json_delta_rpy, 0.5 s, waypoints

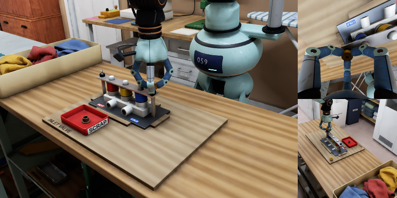R 573 139 111, 0 0 -100, -77 -63 0, 20, tips 0 -19 131, 15 8 132, -16 9 132. Base. Camera 1068 603 436, -64 -62 -46, -68 73 -4

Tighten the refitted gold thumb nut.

{"arm": {"position": {"x": 0.2, "y": 0.2, "z": 0.1}, "rotation": {"roll": 0.0, "pitch": 0.0, "yaw": -12.6}, "grip": 0.22, "thumb": {"thumb_x": 0.0, "thumb_y": -5.7, "thumb_z": 0.5}, "index": {"index_x": 4.0, "index_y": 1.7, "index_z": 0.4}, "middle": {"middle_x": -4.7, "middle_y": 2.7, "middle_z": 0.6}}}
